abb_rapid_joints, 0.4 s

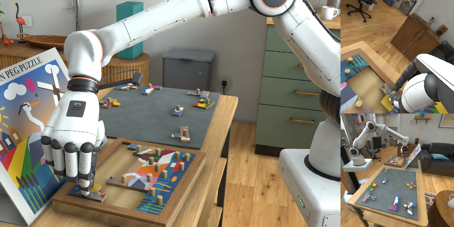R joints -4 36 78 20 76 -119, 686 183 820, 0 0 -100, 12 99 0, 0, tips 22 51 176, 23 80 179, 9 62 96, -14 59 85, -30 57 77. Torso joints 364. Base. Camera 555 983 1301, -5 -93 -37, -100 4 3
MoveAbsJ [-4.2,36.4,78.0,19.9,75.8,-118.6], vmax, fine, tool0;
g_MoveTo 0.0;
Set_thumb [22.1,50.7,176.4];
Set_index [23.0,79.8,178.8];
Set_middle [8.9,62.0,96.1];
Set_ring [-13.8,59.2,85.3];
Set_little [-30.5,57.1,77.0];
Set_torso [363.8];
Set_base [0.0,0.0,0.0];

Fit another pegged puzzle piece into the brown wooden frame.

MoveAbsJ [-4.3,37.0,77.5,20.1,75.6,-118.6], vmax, fine, tool0;
Set_thumb [22.7,56.0,175.3];
Set_index [23.7,74.9,177.4];
Set_middle [8.8,61.8,95.8];
Set_ring [-13.8,59.4,85.2];
Set_little [-30.1,57.2,76.9];
